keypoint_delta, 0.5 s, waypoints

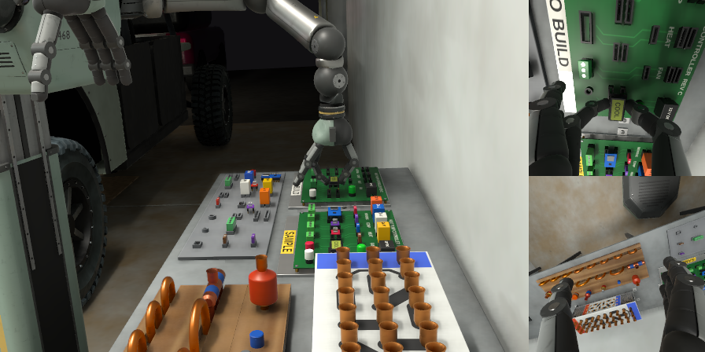R -251 74 788, 0 100 0, 37 0 93, 126, tips 0 -75 145, 23 74 147, 0 74 147, -23 74 147. L 141 392 1345, 0 100 1, 100 0 -9, 19, tips 0 20 144, 23 -79 145, 0 -17 146, -23 -87 141. Base. Camera 448, -2 27 96, 100 6 0

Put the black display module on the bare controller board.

R500500500500500501500500501t500500500i500500500m500500500r500500500 L499506501487501501515501498t500488496i500500500m500518493r500500500 B499500500
